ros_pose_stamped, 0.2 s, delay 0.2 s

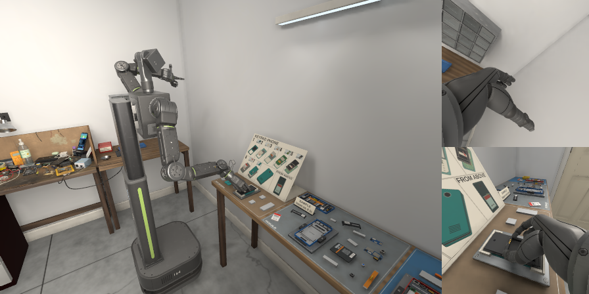R 421 -413 790, 62 -3 -79, -3 -100 1, 19, tips 16 18 104, 15 62 105, 6 37 55, -8 35 49, -18 34 44. L 414 449 1371, 96 17 -22, 23 -92 31, 81, tips 13 10 103, 18 -89 104, 3 -90 105, -11 -90 102, -24 -88 86. Base. Camera -242 -1222 1439, 49 80 -35, 84 -53 -3
right_pose: {position: {x: 0.4214, y: -0.4134, z: 0.7901}, orientation: {x: 0.945, y: -0.013, z: 0.326, w: 0.010}}
right_gripper: {position: 0.0190}
right_thumb: {thumb_x: 0.0162, thumb_y: 0.0181, thumb_z: 0.1040}
right_index: {index_x: 0.0155, index_y: 0.0621, index_z: 0.1052}
right_middle: {middle_x: 0.0055, middle_y: 0.0374, middle_z: 0.0545}
right_ring: {ring_x: -0.0080, ring_y: 0.0350, ring_z: 0.0489}
right_little: {little_x: -0.0179, little_y: 0.0341, little_z: 0.0445}
left_pose: {position: {x: 0.4143, y: 0.4486, z: 1.3714}, orientation: {x: 0.755, y: 0.192, z: 0.625, w: 0.047}}
left_gripper: {position: 0.0806}
left_thumb: {thumb_x: 0.0127, thumb_y: 0.0103, thumb_z: 0.1033}
left_index: {index_x: 0.0177, index_y: -0.0890, index_z: 0.1043}
left_middle: {middle_x: 0.0033, middle_y: -0.0895, middle_z: 0.1053}
left_ring: {ring_x: -0.0105, ring_y: -0.0901, ring_z: 0.1021}
left_little: {little_x: -0.0236, little_y: -0.0879, little_z: 0.0857}
base: {forward: 0.0000, left: 0.0000, turn_left: 0.000}

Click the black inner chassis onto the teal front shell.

right_pose: {position: {x: 0.4225, y: -0.4140, z: 0.7870}, orientation: {x: 0.947, y: -0.017, z: 0.319, w: 0.008}}
right_gripper: {position: 0.0038}
right_thumb: {thumb_x: 0.0134, thumb_y: 0.0266, thumb_z: 0.1020}
right_index: {index_x: 0.0138, index_y: 0.0516, index_z: 0.1032}
right_middle: {middle_x: 0.0055, middle_y: 0.0374, middle_z: 0.0534}
right_ring: {ring_x: -0.0086, ring_y: 0.0355, ring_z: 0.0477}
right_little: {little_x: -0.0179, little_y: 0.0351, little_z: 0.0432}
left_pose: {position: {x: 0.4177, y: 0.4452, z: 1.3717}, orientation: {x: 0.757, y: 0.191, z: 0.623, w: 0.045}}
base: {forward: 0.0001, left: -0.0002, turn_left: 0.000}
